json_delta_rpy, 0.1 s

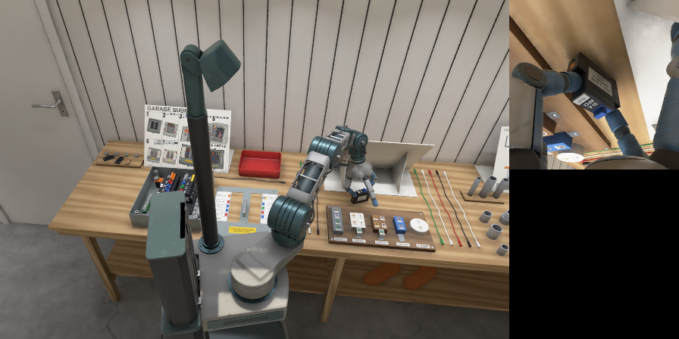R 607 416 859, 22 -19 -96, 97 16 19, 48, tips 0 -33 156, 109 0 149, 0 34 156, -109 0 150. Base. Camera -40 -622 1939, 12 75 -65, 99 -15 1

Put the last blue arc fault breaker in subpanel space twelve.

{"arm": {"position": {"x": 0.0, "y": 0.0, "z": 6.9}, "grip": 0.20, "index": {"index_x": -2.1, "index_y": 0.0, "index_z": 1.5}, "ring": {"ring_x": 2.1, "ring_y": 0.0, "ring_z": 1.5}}}
